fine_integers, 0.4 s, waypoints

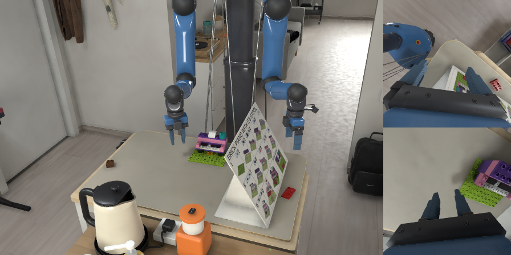R 469 -112 97, 0 0 -100, -57 82 0, 37. L 323 358 97, 0 0 -100, 89 46 0, 94. Base. Camera 1712 520 938, -79 -36 -49, -38 92 -6
46912,-11193,9706,-9424,29957,-8,3716,32303,35754,9733,-16312,-26831,-71,9400,0,0,0

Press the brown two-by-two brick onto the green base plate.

54382,-23693,7712,-8353,30271,21,4616,32311,35755,9704,-16311,-26830,-70,9400,0,-3,-3
